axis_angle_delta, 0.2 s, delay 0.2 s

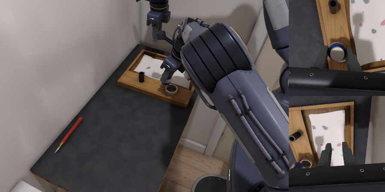R 557 -368 152, 0 0 -100, -6 -100 0, 22. L 457 -205 101, 30 -10 -95, -31 -95 0, 36. Base. Camera 313 424 667, 24 -65 -73, -93 -36 1

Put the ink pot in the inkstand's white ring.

right position: 0.0 0.0 0.0
left position: -2.1 -0.9 -2.4; rotation: -0.09 0.80 -0.59 0.1; gripper: 2.5
base: 0.0 0.0 0.0
